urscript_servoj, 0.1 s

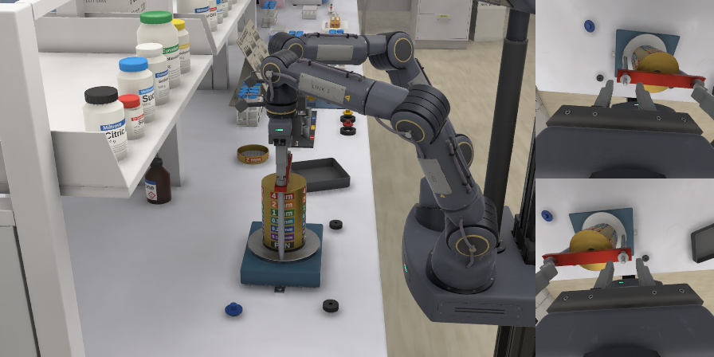R joints -37 39 -1 53 -16 100 35, 483 9 300, -1 -1 -100, 1 -100 1, 40. L joints -4 25 25 67 -28 99 25, 484 168 300, -1 0 -100, 0 -100 0, 40. Torso joints 534. Base. Camera 366 1584 937, 10 -90 -43, -99 -10 -1
servoj([-0.6476, 0.6872, -0.0141, 0.9321, -0.2759, 1.7385, 0.6107]) # right
rq_move(163) # right
servoj([-0.0660, 0.4376, 0.4338, 1.1681, -0.4960, 1.7339, 0.4427]) # left
rq_move(161) # left
set_torso([0.534])
set_base([0.000, 0.000, 0.0000])

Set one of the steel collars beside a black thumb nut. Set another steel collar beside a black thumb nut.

servoj([-0.6391, 0.6807, -0.0165, 1.0070, -0.2755, 1.6589, 0.6249]) # right
servoj([-0.0496, 0.4363, 0.4275, 1.2315, -0.4929, 1.6656, 0.4514]) # left
set_base([0.000, 0.000, -0.0001])
